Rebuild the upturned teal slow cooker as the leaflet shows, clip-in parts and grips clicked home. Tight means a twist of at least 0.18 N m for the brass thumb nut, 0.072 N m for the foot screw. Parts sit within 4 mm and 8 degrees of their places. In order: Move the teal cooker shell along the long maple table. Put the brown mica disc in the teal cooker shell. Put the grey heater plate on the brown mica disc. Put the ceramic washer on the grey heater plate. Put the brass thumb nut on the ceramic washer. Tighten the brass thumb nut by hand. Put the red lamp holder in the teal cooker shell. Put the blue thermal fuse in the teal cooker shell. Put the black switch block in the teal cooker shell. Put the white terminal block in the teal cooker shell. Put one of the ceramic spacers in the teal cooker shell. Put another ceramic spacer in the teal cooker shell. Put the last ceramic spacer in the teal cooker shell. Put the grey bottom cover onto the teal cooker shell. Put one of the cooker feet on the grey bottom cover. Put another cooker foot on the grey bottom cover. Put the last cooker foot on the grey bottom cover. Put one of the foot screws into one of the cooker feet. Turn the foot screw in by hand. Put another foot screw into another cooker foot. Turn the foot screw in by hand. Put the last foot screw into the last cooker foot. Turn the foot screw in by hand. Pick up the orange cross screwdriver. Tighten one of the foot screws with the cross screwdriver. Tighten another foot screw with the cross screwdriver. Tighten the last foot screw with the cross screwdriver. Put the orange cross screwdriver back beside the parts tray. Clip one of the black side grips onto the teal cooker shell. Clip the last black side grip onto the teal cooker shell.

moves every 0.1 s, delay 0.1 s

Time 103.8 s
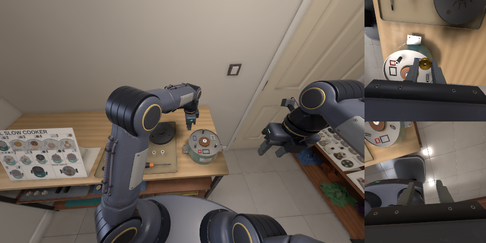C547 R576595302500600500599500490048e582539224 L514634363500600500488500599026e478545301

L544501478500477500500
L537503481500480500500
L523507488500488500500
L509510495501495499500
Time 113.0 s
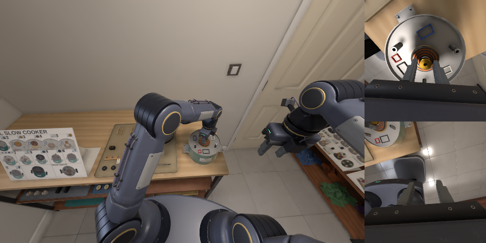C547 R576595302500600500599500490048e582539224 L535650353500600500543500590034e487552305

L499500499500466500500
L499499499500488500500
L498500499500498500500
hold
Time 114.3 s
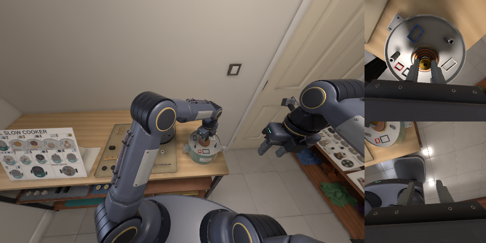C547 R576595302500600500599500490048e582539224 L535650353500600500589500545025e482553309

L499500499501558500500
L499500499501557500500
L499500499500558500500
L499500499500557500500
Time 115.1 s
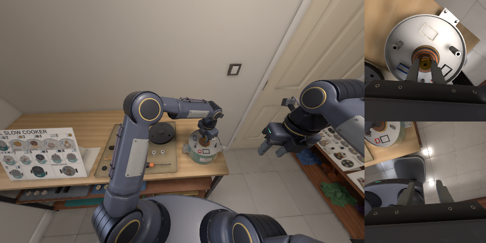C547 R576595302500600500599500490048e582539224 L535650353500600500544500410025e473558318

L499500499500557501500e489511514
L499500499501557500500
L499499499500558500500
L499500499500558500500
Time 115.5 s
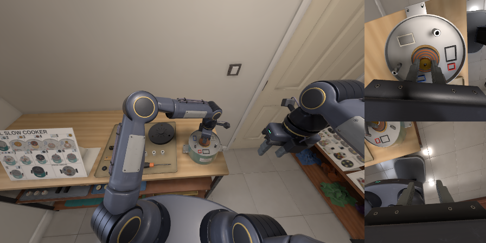C547 R576595302500600500599500490048e582539224 L535651353500600500462500408025e468562323

L499500499500558500500
L499500499500558500500
L499500499500558500500
L499500499501558500500
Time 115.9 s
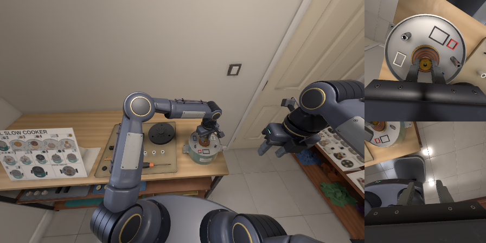C547 R576595302500600500599500490048e582539224 L535651353500600500405500468025e465567327

L499499499501558500500
L499500499500557500500e494514509
L499499499500553501500
L499499499500534500500
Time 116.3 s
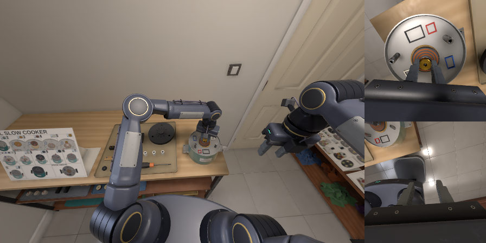C547 R576595302500600500599500490048e582539224 L535651353500600500413500550025e462571331

L499499499500514500500
hold
hold
L499499499500500500510
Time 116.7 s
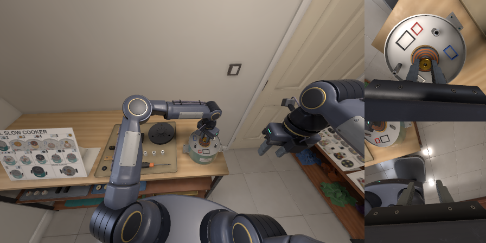C547 R576595302500600500599500490048e582539224 L535651353500600500433500574025e462573332

L498499499500500500509
hold
hold
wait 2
L500500499500496500500
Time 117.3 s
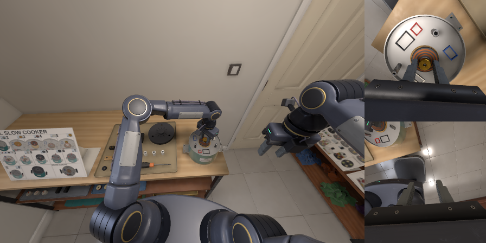C547 R576595302500600500599500490048e582539224 L535650353500600500432500574034e461573332

L500499499500476500500
L500498499500455500500
L499498499501444500500e505490493
L499499499501443500500
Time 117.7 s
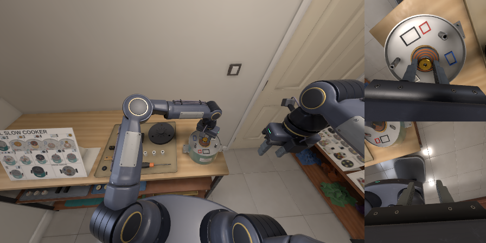C547 R576595302500600500599500490048e582539224 L535650353500600500412500547034e463571330

L499500499500442500500
L499499499500443499500
L499499499500442499500
L499499499500444500500
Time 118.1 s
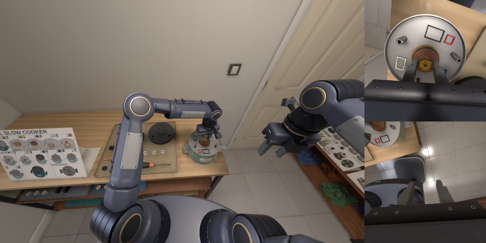C547 R576595302500600500599500490048e582539224 L535650353500600500410500456034e466565326

L499499500500442500500
L499499499500443500500
L499499499500442500500e508492492
L499499499500443500500
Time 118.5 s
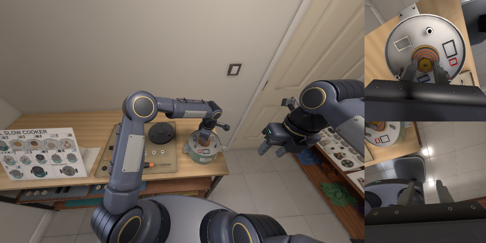C547 R576595302500600500599500490048e582539224 L535650353500600500463500407034e469561323

L499499499500443499500
L499499499500442499500
L499499499500441500500
L499499499500443500500
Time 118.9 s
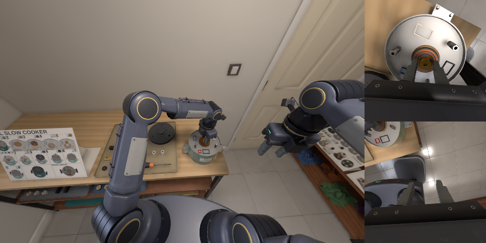C547 R576595302500600500599500490048e582539224 L535650353500600500546500411034e473558318

L500499499500443500500
L499499499500444500500
L499500499500442500500
L499499499500442499500
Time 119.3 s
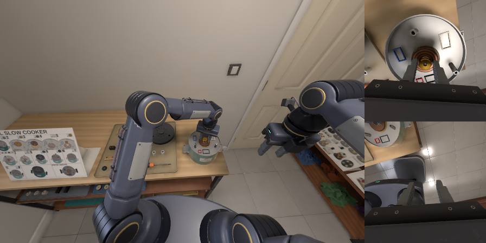C547 R576595302500600500599500490048e582539224 L535650353500600500597500474034e478555313

L499499499500443499500
L499499499500443500500
L499500499500442500500
L499500499500442500500e512498489
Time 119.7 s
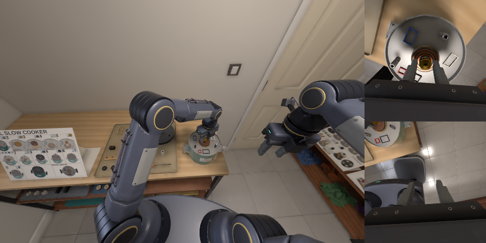C547 R576595302500600500599500490048e582539224 L535650353500600500576500565034e486552306

L498500500500443500500
L499500500500447500484
L499499499501466500500
hold
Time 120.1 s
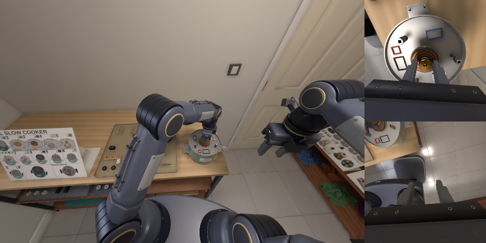C547 R576595302500600500599500490048e582539224 L535651353500600500515500599034e490552303

hold
hold
hold
L499500499500504500500
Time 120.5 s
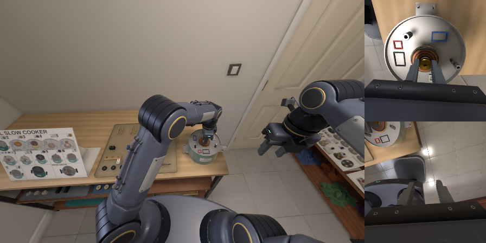C547 R576595302500600500599500490048e582539224 L535651353500600501504499600025e490552302

L499500499500523500500
L499500499500545500490
L499500499500555500500
L499500499500558500500
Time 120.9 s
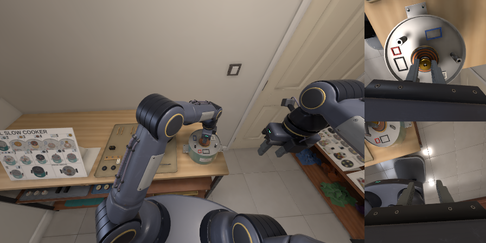C547 R576595302500600500599500490048e582539224 L535651353500600501536499593025e488552304

L499500499500558500500
L499500499500557501500
L499500499500558501500
L499500499500558501500
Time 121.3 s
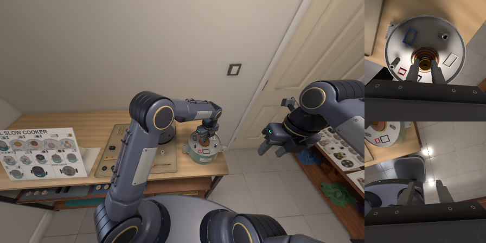C547 R576595302500600500599500490048e582539224 L535651353500600501593500535025e482553309

L499500499499557501500
L499500498499558501500
L499500499500557501500e487509514
L498500499500558501500
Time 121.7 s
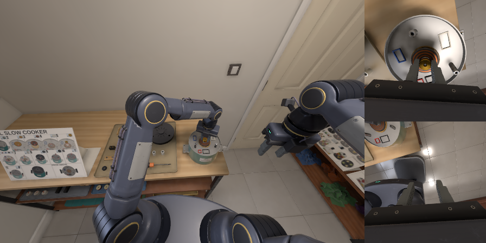C547 R576595302500600500599500490048e582539224 L535651353500600501583500444025e475556316

L498500499500557501500
L498500499500557501500
L498500499500557501500
L498500499500559500500
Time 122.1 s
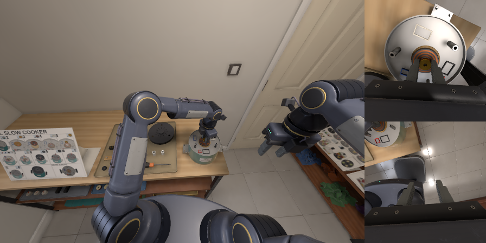C547 R576595302500600500599500490048e582539224 L535650353500600500514500401025e470560321

L498500499500558500500
L498500499500557500500
L498500499500557500500
L498500499501557500500
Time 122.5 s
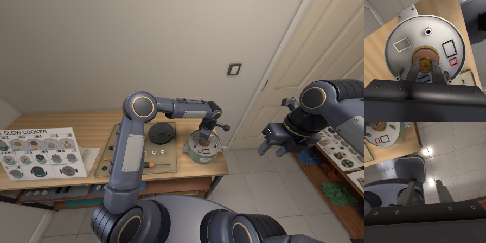C547 R576595302500600500599500490048e582539224 L535651353500600500442500418025e467563324

L498500500501557500500e492513511
L498500500500558501500
L499500500500557500500
L499500500500557500500
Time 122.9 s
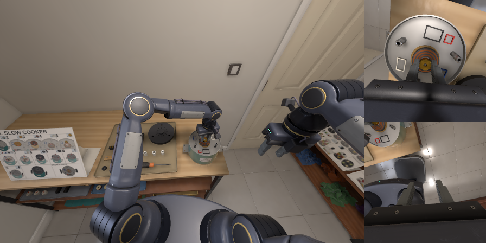C547 R576595302500600500599500490048e582539224 L535650353500600500401500489025e464568329

L499500500501558500500
L499500500501554500500
L499500500500534500500
hold
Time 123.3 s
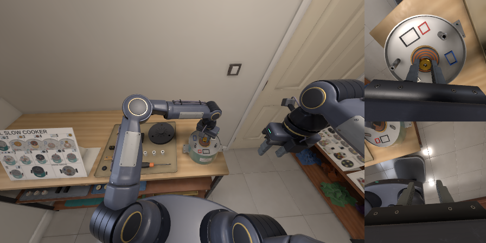C547 R576595302500600500599500490048e582539224 L535651353500600500424500565025e462573332

hold
hold
L499500500501500500510
L499500500501500500509
L499500500500499500500
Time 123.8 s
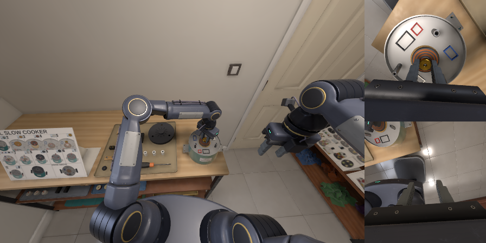C547 R576595302500600500599500490048e582539224 L535651353500600500433500574025e461573332

hold
L500499498
hold
L499499498500487500500e501500500
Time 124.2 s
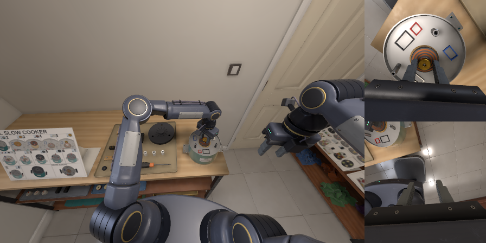C547 R576595302500600500599500490048e582539224 L535651353500600500432500574034e461573332

L499499499500465500500
L499498499500449500500
L499498499501444500500
L499499499501443500500
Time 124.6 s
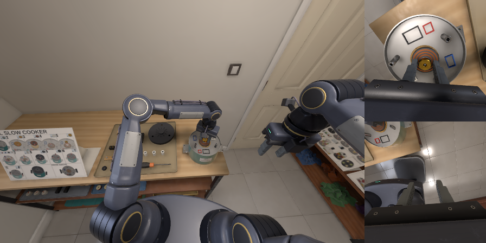C547 R576595302500600500599500490048e582539224 L535650353500600500407500537034e463571330

L499499499500442500500e506491493
L500499500500443499500
L499500499500443499500
L499499499500442500500
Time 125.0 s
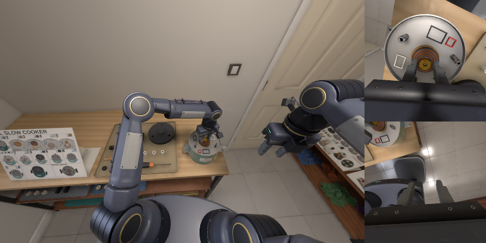C547 R576595302500600500599500490048e582539224 L535650353500600500410500456034e465566327

L499498499500442500500
L499499499500442500500
L499500499500442500500
L500499499500443499500
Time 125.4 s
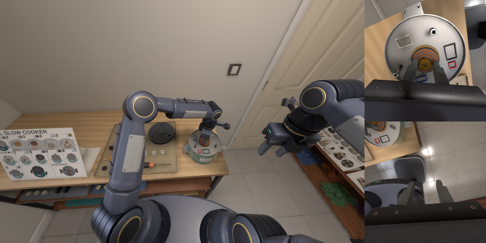C547 R576595302500600500599500490048e582539224 L535650353500600500474500403034e469561322

L499499499500443499500
L499499499500443500500
L499499499500442500500e510493491
L499499499500443500500
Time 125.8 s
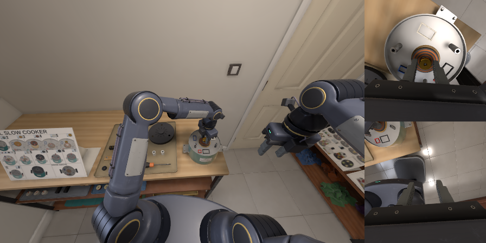C547 R576595302500600500599500490048e582539224 L535650353500600500555500416034e474557318

L498500499500443500500
L499499499500442500500
L500499499500443499500
L499499500501443499500
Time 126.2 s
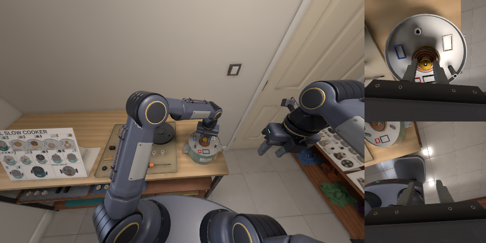C547 R576595302500600500599500490048e582539224 L535651353500600500599500486034e479555313

L498499499500442500500
L499499499500442500500
L500500499500442500500
L499500499500443500500
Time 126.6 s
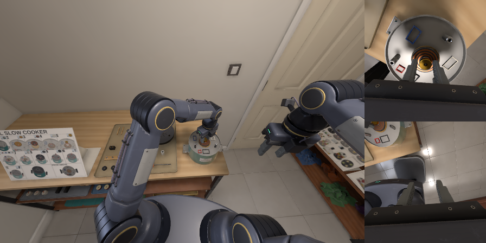C547 R576595302500600500599500490048e582539224 L535651353500600500576500565034e484553307

L499500499500443499500
L499500499501456500484
L499500499501479500500
L499499499500494500500
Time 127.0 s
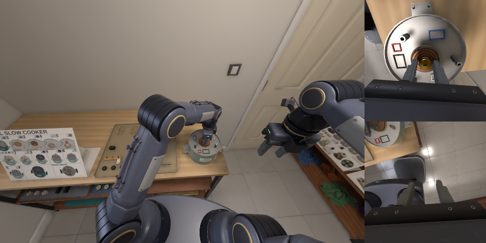C547 R576595302500600500599500490048e582539224 L535651353500600501506500600034e491552302

L498499500
hold
hold
L499500499500513500500
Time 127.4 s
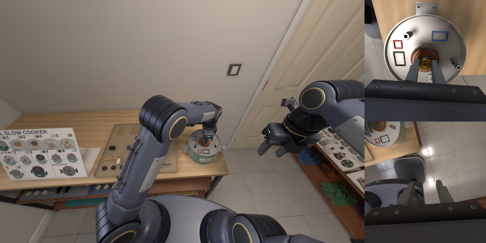C547 R576595302500600500599500490048e582539224 L535651353500600500504500600025e491552302

L499500499500535500500e488501511
L498500499500551500490
L498500499500557500500
L498500499500558500500
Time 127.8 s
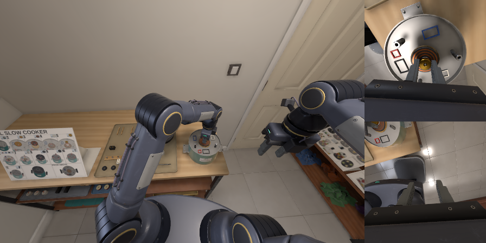C547 R576595303500600500599500490048e582539224 L535651353500600500546500589025e487552305

L499500499500557500500
L499500499500558500500
L499500499500557500500
L499500499500557500500
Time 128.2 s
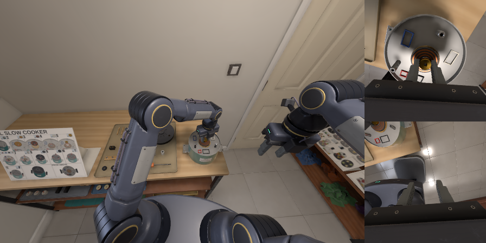C547 R576595302500600500599500490048e582539224 L535651353500600500597500525025e481554311

L499500499500557500500
L499500499500558501500
L499500499500558501500
L499500499500557500500
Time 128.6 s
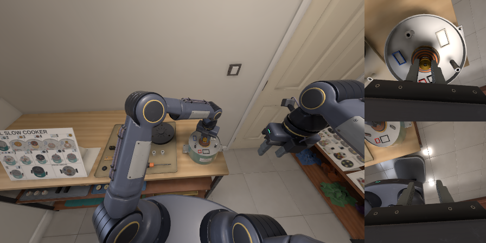C547 R576595302500600500599500490048e582539224 L535651353500600500583500444025e476556316

L499500499500557500500
L499500499500558500500e488511513
L499500499500558500500
L499500499500557500500
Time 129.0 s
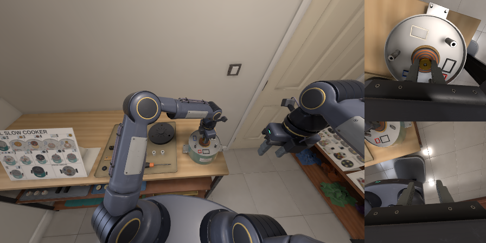C547 R576595302500600500599500490048e582539224 L535651353500600500513500401025e471560321

L499500499501559500500
L499500499501558500500
L499500499500558500500
L499500499500557500500
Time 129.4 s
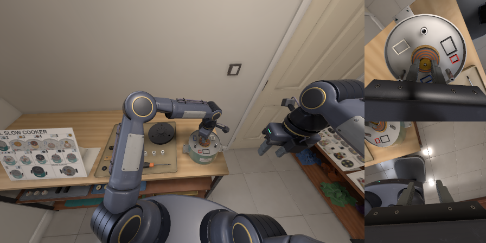C547 R576595302500600500599500490048e582539224 L535651353500600500434500425025e467564325

L499500499500558500500e492514511
L499500499500557500500
L499500499501558500500
L499500499501558500500
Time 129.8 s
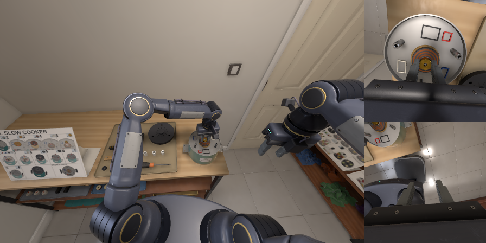C547 R576595302500600500599500490048e582539224 L535651353500600500400500499025e464569329

L499500499500557500500
L499500499500546501500
L499500499500523500500
hold
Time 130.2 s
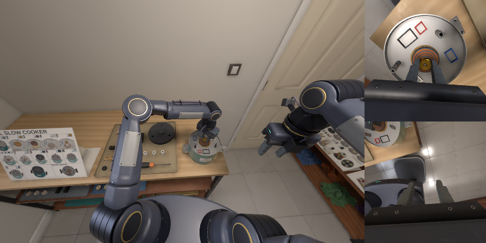C547 R576595302500600500599500490048e582539224 L535651353500600500429500570025e462573332

hold
L499500499500500500510
L499500499500500500509
hold
hold
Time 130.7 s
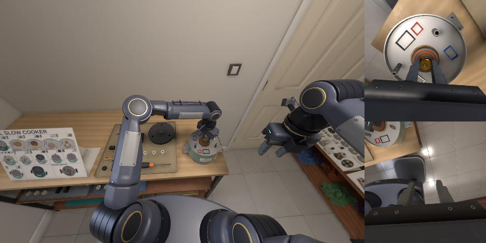C547 R576595302500600500599500490048e582539224 L535651353500600500432500573025e462573332

L499499499500496500500
L499498499500476500500e501497499
L499498499500454500500
L499499499500444500500
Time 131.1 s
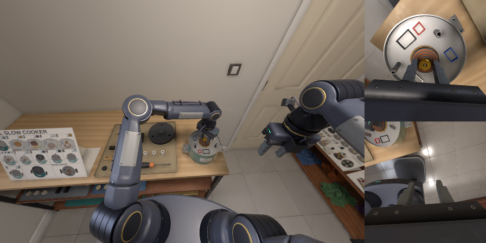C547 R576595302500600500599500490048e582539224 L535651353500600500422500563034e462573332

L499499499501440500500
L500498499501441500500
L499499499500441499500
L499499500500440499500e506491492
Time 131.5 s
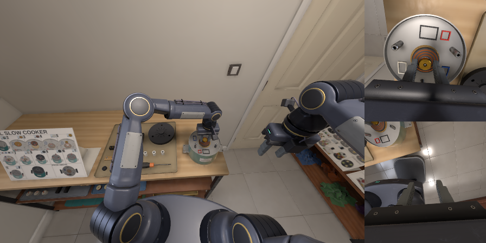C547 R576595302500600500599500490048e582539224 L535651353500600501401500483034e465568328

L499499499500441500500
L499499499500441500500
L499499499500440500500
L499499499500440500500
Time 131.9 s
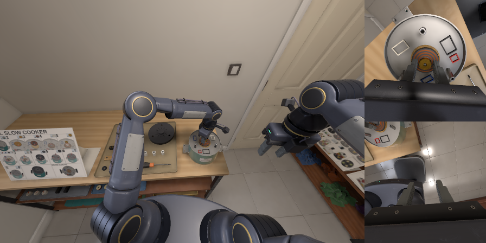C547 R576595302500600500599500490048e582539224 L535651353500600501449501414034e468563324

L499499500500440499500
L499499499500441499500
L499500499500440500500
L499499499500441500500e510494491
